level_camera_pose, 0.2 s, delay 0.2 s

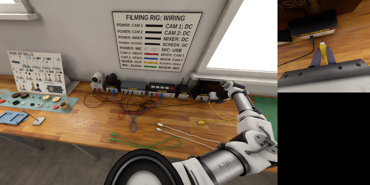R 551 558 468, 4 94 34, 99 0 -11, 19. Base. Camera 1465, 0 70 71, 100 0 0
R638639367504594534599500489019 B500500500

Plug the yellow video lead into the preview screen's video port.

R638640368504594534599499489000
